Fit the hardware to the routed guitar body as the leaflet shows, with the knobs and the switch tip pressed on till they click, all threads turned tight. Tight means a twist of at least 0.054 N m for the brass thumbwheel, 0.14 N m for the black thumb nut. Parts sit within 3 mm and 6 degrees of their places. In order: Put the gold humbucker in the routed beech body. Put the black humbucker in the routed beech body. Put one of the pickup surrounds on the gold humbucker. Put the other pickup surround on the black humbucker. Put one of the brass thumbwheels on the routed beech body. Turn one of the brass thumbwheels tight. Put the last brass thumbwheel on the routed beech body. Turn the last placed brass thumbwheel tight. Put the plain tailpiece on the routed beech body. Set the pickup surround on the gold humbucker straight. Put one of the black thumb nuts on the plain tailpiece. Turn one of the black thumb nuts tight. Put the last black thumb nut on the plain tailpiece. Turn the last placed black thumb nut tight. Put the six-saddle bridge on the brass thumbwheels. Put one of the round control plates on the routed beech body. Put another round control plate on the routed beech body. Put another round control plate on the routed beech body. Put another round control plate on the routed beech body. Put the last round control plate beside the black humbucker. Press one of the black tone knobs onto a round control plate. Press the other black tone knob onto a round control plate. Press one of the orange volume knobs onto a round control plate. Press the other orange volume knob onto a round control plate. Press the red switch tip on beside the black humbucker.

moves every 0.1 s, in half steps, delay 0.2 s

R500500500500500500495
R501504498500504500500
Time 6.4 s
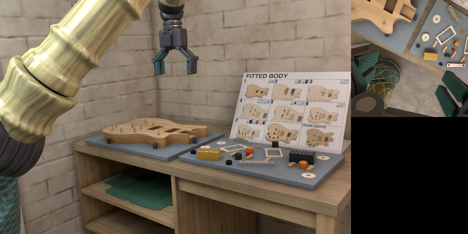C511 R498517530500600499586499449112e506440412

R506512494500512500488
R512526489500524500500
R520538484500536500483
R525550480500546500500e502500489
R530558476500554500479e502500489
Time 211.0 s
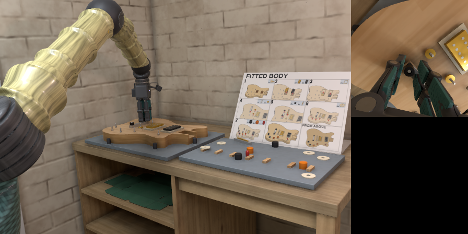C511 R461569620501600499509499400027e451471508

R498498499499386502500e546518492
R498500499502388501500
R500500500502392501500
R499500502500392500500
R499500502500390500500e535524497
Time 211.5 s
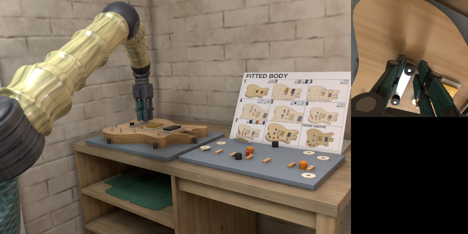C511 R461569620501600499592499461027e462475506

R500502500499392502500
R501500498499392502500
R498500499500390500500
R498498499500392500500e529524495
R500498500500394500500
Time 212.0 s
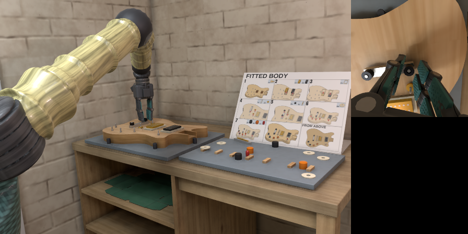C511 R461569620500600499580500559027e470480505

R503502499501396503500
R499500502501396503500
R497500501500396500500e520524499
R498500499500396500500
R500500500500396500500
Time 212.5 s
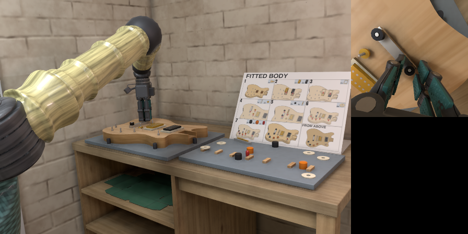C511 R460569620500600499492501600027e476487504

R498500499500402500500
R498500499500416500500e516520498
R500500500499442502500
R502500501499474502500
R500500500502494501486
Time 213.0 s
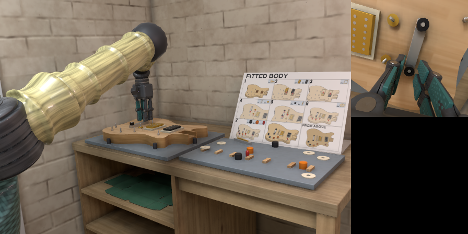C511 R460569620501600499418501557027e480492504

hold
R498498499500500500500
hold
R498500499500520500500e486482503
R498500499500562500497
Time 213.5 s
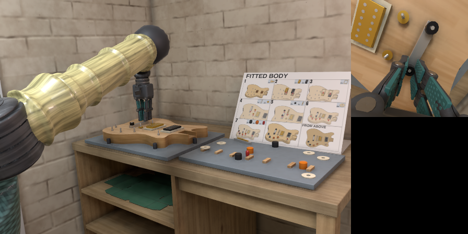C511 R461569620500600499414501552016e480492504

R500500500498592499500
R500500500498604499500
R500500500499606497500
R500500500499604497500
R500500500498604499500
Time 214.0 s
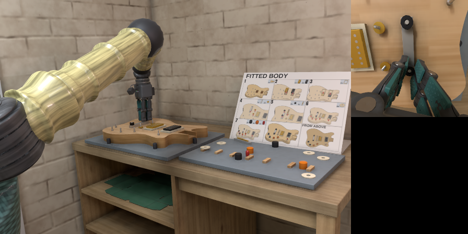C511 R461569620500600499469501595016e474484504

R500500500501606498500
R500498500501608498500e477478502
R500498500498608499500
R500498500498608499500
R500498500499608497500
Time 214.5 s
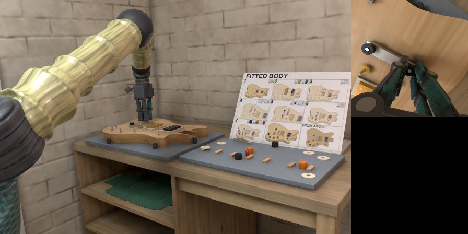C511 R461569620500600499564501577016e467478505

R500498500499610497500e468480505
R500498500501604498500
R500498500501596498500
R500498500498592499500e476492504
R500498500498598499500
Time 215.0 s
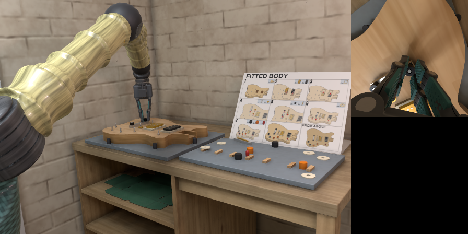C511 R461569620500600499599500486015e458473506

R500498500501608498500e468486505
R500498500501612498500
R500498500498614499500
R500498500498614499500
R500500500499614497500
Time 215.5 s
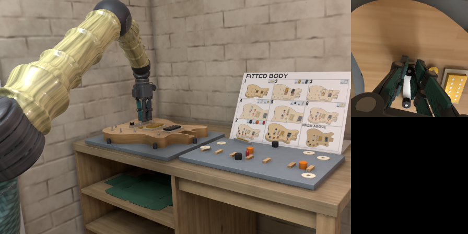C511 R461569620500600499542499409015e449470508

R500500500501614498500e458494509
R500500500501612498500
R500498500499598497500e476498504
R500498500498576499500e503500499
R500498500500544500500
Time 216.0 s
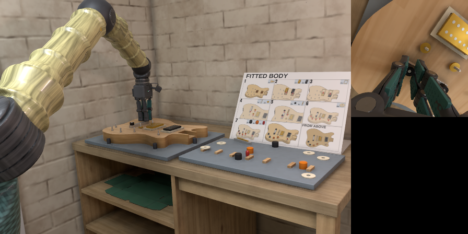C511 R461569620501600499434499424015e439469510

Re505498496
hold
R500498500500500500500
hold
R500498500500500500511
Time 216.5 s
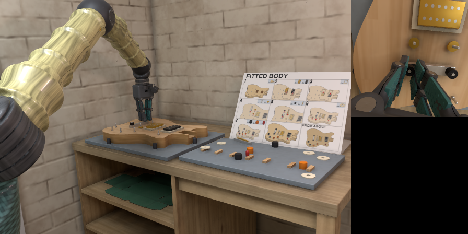C511 R461569620500600499421499439015e440469510

hold
hold
hold
R498502499500494500500
R498502499500456500500
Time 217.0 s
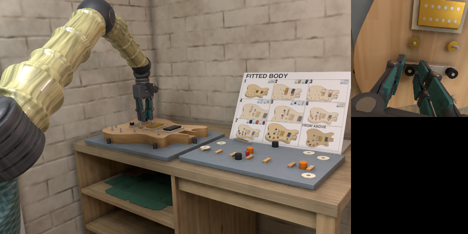C511 R461569620500600499421499439027e440469510

R500500500500412500500
R503498499500390500500
R500498500501386503500e550510490
R500500500501386503500
R500500500500386500500
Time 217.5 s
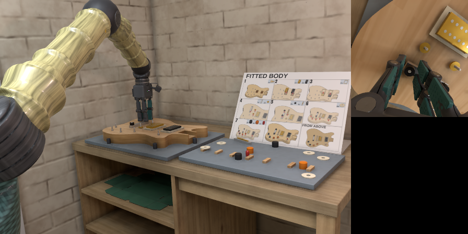C511 R461569620500600499487499401026e449470508

R500500500500388500500e543514492
R500498500500390500500
R500500500501390503500
R498502499501390503500
R500500500500392500500e536520493
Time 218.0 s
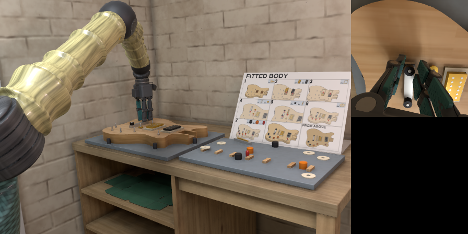C511 R461569620501600499574499433026e460474506

R500500500500392500500
R500500500501392503500
R500498500502392501500
R498500499500390500500e529524495
R498500499500390500500
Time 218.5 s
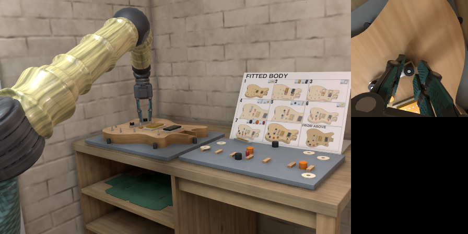C511 R461569620500600499596500530026e469479505

R500502500501392503500
R500500500501394503500
R500498500500396500500e521524497
R498500499500396500500
R500502500502396501500
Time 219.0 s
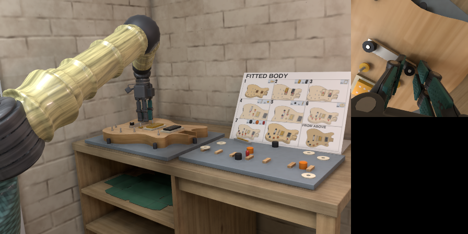C511 R461569620500600498514501599027e475486504

R499498502502396501500
R498498499500398500500e517524499
R498502499500410500500
R500502500499424502500
R500500500499452502500
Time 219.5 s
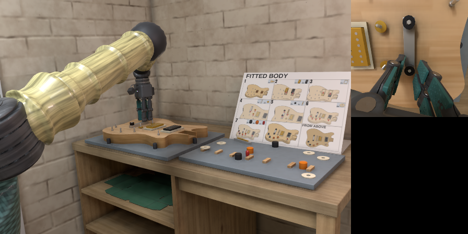C511 R460569620500600499433501574026e480491504

R499498502502482501486
R500498500
R500500500500502500500
R500500500
R500500500500504500500
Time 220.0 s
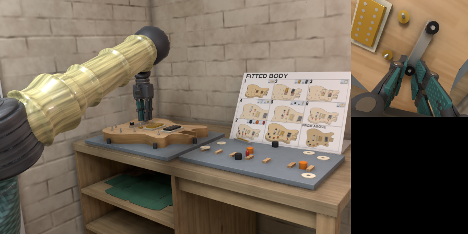C511 R461569620500600499414500551016e480492504

R498500499500536500500e484476502
R500500500498578499500
R498500499499598497500
R498500499499604497500
R498500499498604499500
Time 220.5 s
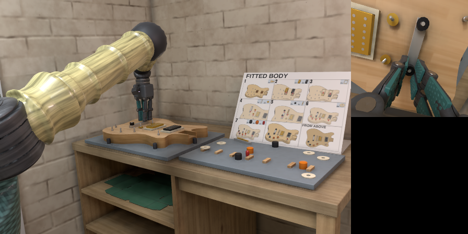C511 R461569620499600499441501580016e477487504

R500500500498604499500e478482505
R498500499498604499500
R498500499498606499500
R498500499498608499500e474480507
R497500501498610499500
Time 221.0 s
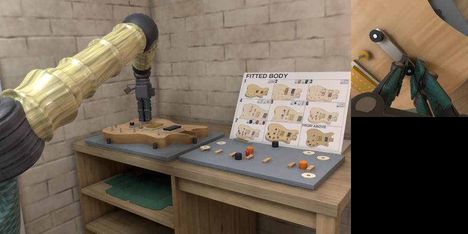C511 R461569620499600499545501589016e470481505

R499500502498610499500
R499500502498608499500
R499500502499608497500e468482505
R499500502499610497500
R499500502498608499500
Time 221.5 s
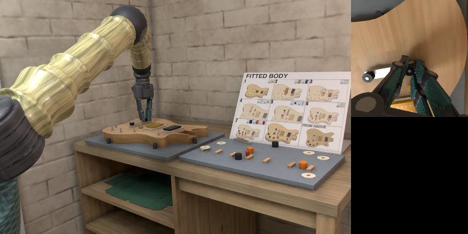C511 R461570620500600499599501517016e462475506

R499500502498602499500e475490505
R499500502499594497500
R500500500501592498500
R500500500501600498500e467488507
R500500500498610499500
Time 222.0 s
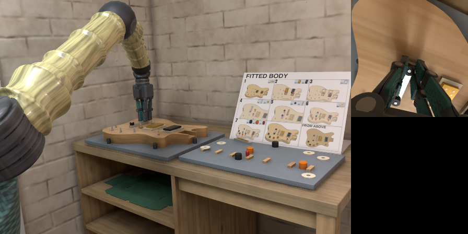C511 R461570620500600498569499428016e454472507

R502500501498614499500
R500500500499614497500e457492510
R500500500499614497500
R500500500498608499500
R500500500498592499500e470500506
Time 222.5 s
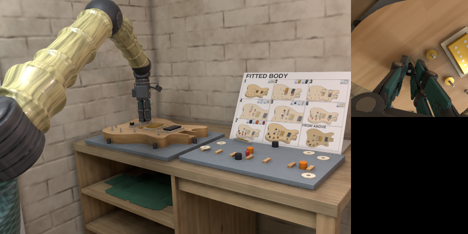C511 R461570620500600499472499404016e443469509

R500500500499568497500
R501500498499534497500
hold
R501500498500500500500
hold
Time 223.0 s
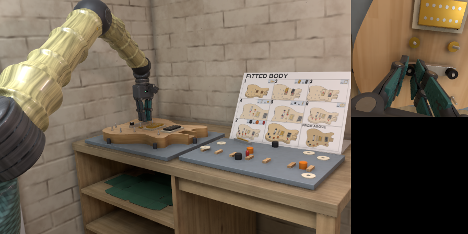C511 R461570620500600498421499439016e437469511

R501500498500500500511
hold
hold
hold
R499498502500486500500e514502497
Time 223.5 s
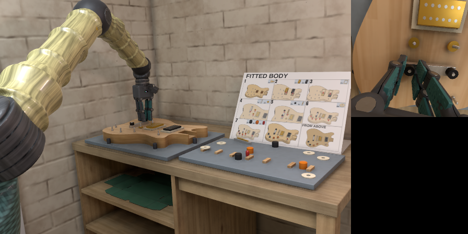C511 R461570620500600499421499439027e438469510

R499498502500442500500
R503500499499402502500
R501500498501388503500
R500500500502386501500
R497498501502386501500e548510493
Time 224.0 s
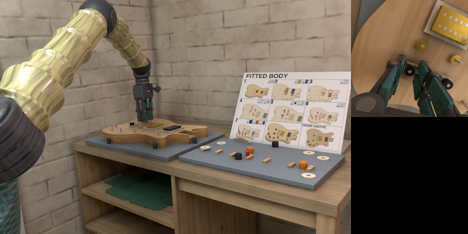C511 R461570620500600498461498408027e445470509

R497500501500386500500
R502500501500386500500
R500500500501386503500
R498498499501388503500e544518491
R499500497502390501500
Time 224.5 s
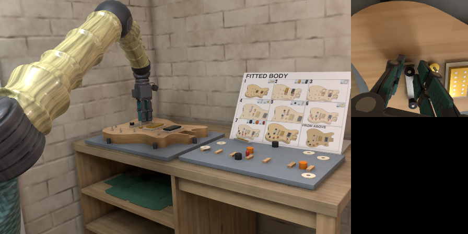C511 R461570620500600499564499423027e457473507

R500500500502392501500
R500500500500392500500
R498502499500390500500e534524499
R500500500502390501500
R500500500501392503500
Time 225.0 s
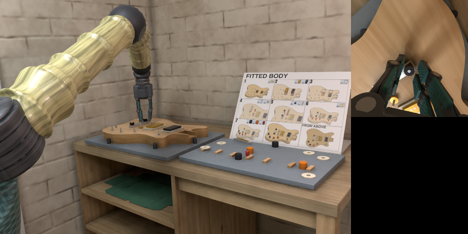C511 R461570620500600499598500518027e467478505

R498500499499392502500
R497500501500394500500e525524498
R500500500502396501500
R503500499502396501500
R500500500502396501500
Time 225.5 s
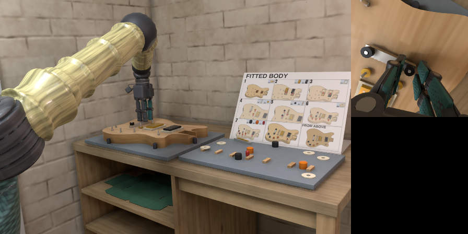C511 R460570620500600498536502593027e474484504

R497500501502396501500e522526500
R500500500500396500500
R501500498500400500500
R497500501501414503500
R497498501501434503500
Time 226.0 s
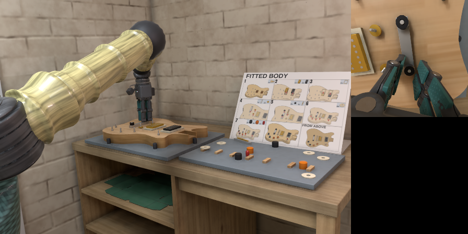C511 R461570620500600498441501581027e479490504

R500500500500466500500e507512500
R500500500500490500486
R500500500500500500500
hold
hold
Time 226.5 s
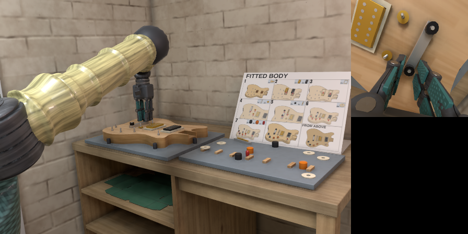C511 R461570620499600498414500551016e480492504

R498500499500514500500e493488500
R498500499500554500500
R498500499498590499500
R498500499498604499500
R498498499498606499500
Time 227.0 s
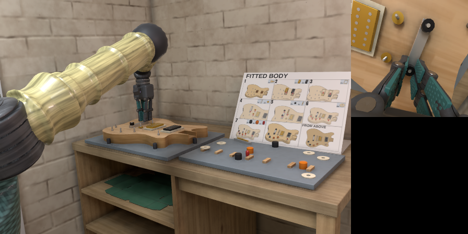C511 R461570620499600499432500573016e478488504

R500498500498606499500e479480503
R500498500497606498500
R500498500498606499500e478480505
R499500502499606497500
R500498500499606497500
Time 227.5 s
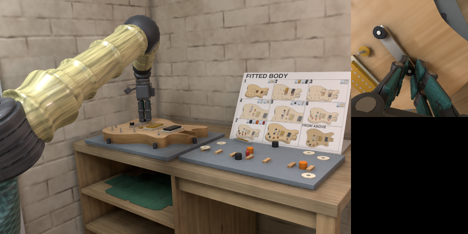C511 R461570620499600499536502593016e472482505

R499498502499606497500e473480504
R499498502498606499500
R500498500498608499500
R500498500499610497500
R500498500499612497500e465480506
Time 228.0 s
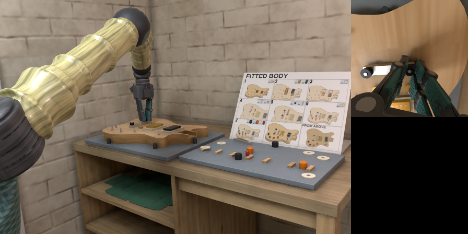C511 R461570620499600499596501529016e464477506

R500498500499612497500
R502498501498610499500
R502498501498610499500
R502498501497612498500e461490508
R502498501498612496500
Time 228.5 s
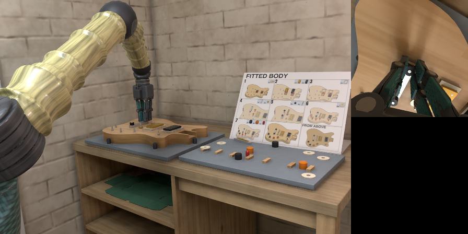C511 R461570620499600499572500430016e454472507

R500498500499610497500
R500498500499610497500
R500498500498600499500
R500498500498584499500
R500498500499554497500e483498503
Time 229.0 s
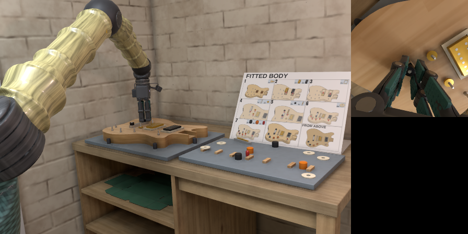C511 R461570620500600498477498403015e442470510

R500498500501524498500
R500498500500510500500
hold
R502498501500504500511
hold
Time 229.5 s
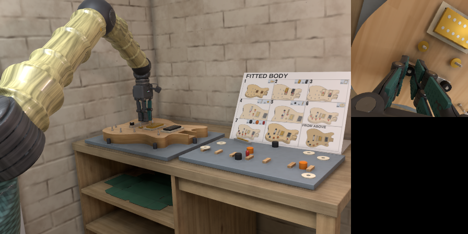C511 R461570620500600498447498415016e441469510

hold
hold
hold
R498500499
hold
hold
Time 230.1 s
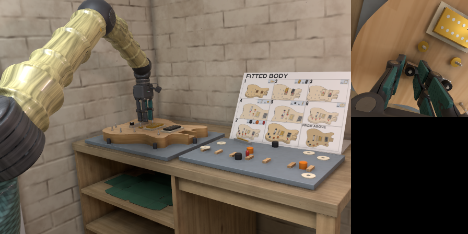C511 R461570620500600498446498416027e441469510

R498486499
R502470497
R524464482500502500500
R549468465500506500500
R572480452500510500500
R585490443500512500500
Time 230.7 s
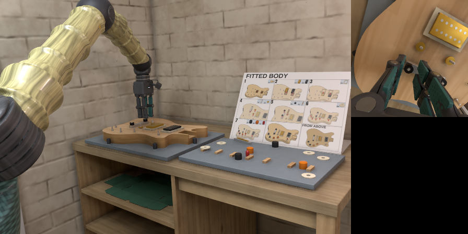C511 R464564618500600498445499416027e443464506

R590498439500514500500
R588498438500514500500
R588498438500514500500
R587498440500512500500e547480464
R588500438498512499500e547484464
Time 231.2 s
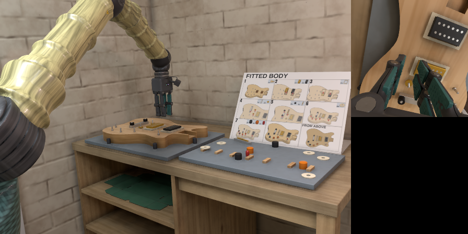C511 R488562602499600499436499423027e454455497

R590500439498514499500e545486465
R589498441501514498500
R587500440501512498500
R588500438500512500500
R588500438500514500500
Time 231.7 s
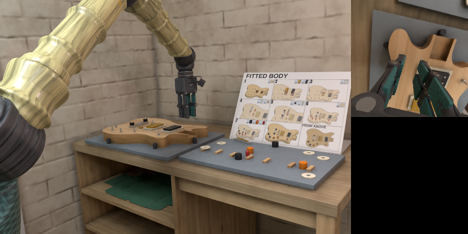C511 R513562585500600500427500432027e467451487

R590500439498514499500e545498467
R587498440498512499500
R587500440500514500500
R586504442501514498500
R581512446501514498500
